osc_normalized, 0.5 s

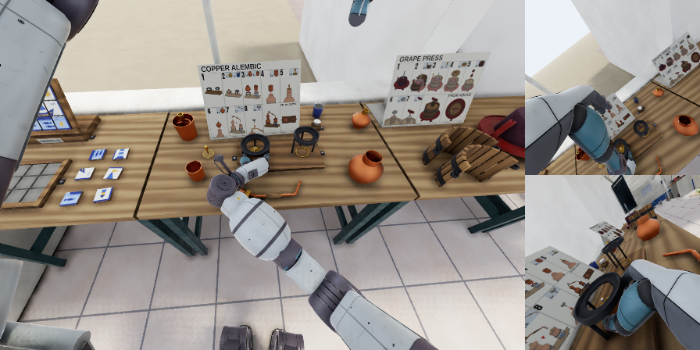R 719 82 35, 91 14 -40, 15 -99 -1, 22, tips 21 30 153, 22 88 155, 9 56 78. L 594 -90 548, 0 0 -100, -100 0 0, 119, tips 21 14 152, 30 -130 154, 6 -130 154. Base. Head 5 55. Camera 200 6 624, 58 5 -82, 9 -100 0

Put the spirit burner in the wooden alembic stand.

[-0.003, -0.002, -0.004, 0.000, 0.000, 0.000, 0.89, 0.000, 0.000, 0.000, 0.000, 0.000, 0.000, 0.000, 0.000, 0.000, 0.000, 0.000, 0.000, 0.000, 0.000, 0.000, -1.00, 0.000, 0.000, 0.000, 0.000, 0.000, 0.000, 0.000, 0.000, 0.000, 0.000, 0.000, 0.000, 0.000, 0.000]
